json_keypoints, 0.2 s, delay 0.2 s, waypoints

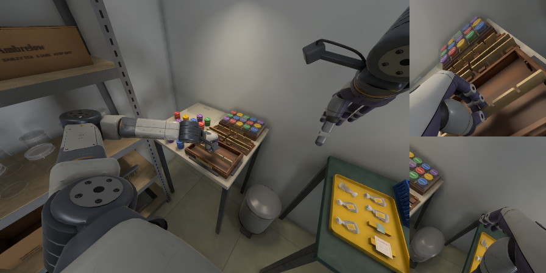R 519 0 335, 0 0 -100, 100 0 0, 96, tips 15 -12 123, 21 106 124, 4 106 125, -13 107 122, -28 104 102. L 492 328 62, 10 2 -99, -99 -1 -11, 0, tips 15 -41 123, 23 -54 125, 6 -54 125, -9 -40 61, -18 -34 61. Base. Camera 115 55 544, 58 49 -65, 64 -77 0
{"right": {"points": [518.9, -0.3, 455.5, 461.0, -0.3, 335.4, 577.0, -0.3, 335.5], "thumb": [15.0, -12.0, 123.1], "index": [21.1, 105.6, 124.2], "middle": [4.0, 106.3, 125.3], "ring": [-12.5, 106.7, 121.6], "little": [-28.1, 104.4, 102.2]}, "left": {"points": [479.5, 325.5, 181.2, 482.2, 328.1, 60.8, 502.1, 328.4, 62.9], "thumb": [15.3, -41.2, 123.3], "index": [23.4, -53.6, 125.0], "middle": [6.4, -53.6, 124.6], "ring": [-9.4, -40.0, 60.9], "little": [-18.4, -34.4, 61.5]}, "base": [0.0, 0.0, 0.000]}

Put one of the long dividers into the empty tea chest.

{"right": {"points": [518.9, 0.2, 455.3, 461.0, 0.3, 335.2, 577.0, 0.3, 335.3]}, "left": {"points": [479.5, 326.0, 175.2, 482.2, 328.1, 54.8, 502.1, 328.4, 56.9], "thumb": [20.8, -78.5, 100.4], "index": [18.5, -33.8, 114.9], "middle": [4.6, -35.1, 112.8], "ring": [-9.6, -40.2, 60.8], "little": [-17.4, -34.6, 61.9]}}
